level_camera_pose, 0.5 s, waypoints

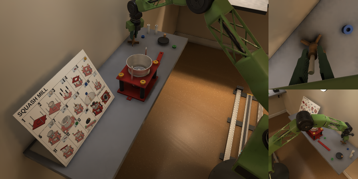R 3 813 1273, -8 99 13, 83 0 56, 21. Base. Camera 855, 1 72 70, 100 -1 0
R501703568492599513583500556021 B500500500

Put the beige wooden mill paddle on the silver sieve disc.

R501703568492599513583500556000
